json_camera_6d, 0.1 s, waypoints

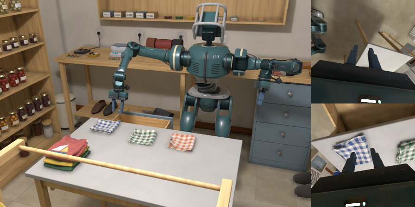R -233 42 1787, -10 97 22, 94 16 -29, 41. L 575 -6 1620, -14 97 19, -13 17 -98, 29. Base. Camera 1661, -2 -91 -41
{"right": {"position": [-0.233, 0.042, 1.787], "rotation": [0.315, -0.185, 0.931, 0.944, 0.159, -0.288], "gripper": 0.041}, "left": {"position": [0.575, -0.006, 1.620], "rotation": [0.982, 0.159, -0.099, -0.126, 0.175, -0.976], "gripper": 0.029}, "base": [0.000, 0.000, 0.000]}

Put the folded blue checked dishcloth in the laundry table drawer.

{"right": {"position": [-0.250, 0.084, 1.747], "rotation": [0.315, -0.183, 0.931, 0.940, 0.194, -0.280], "gripper": 0.041}, "left": {"position": [0.574, -0.006, 1.619], "rotation": [0.982, 0.160, -0.098, -0.126, 0.175, -0.976], "gripper": 0.029}, "base": [0.000, 0.000, 0.000]}
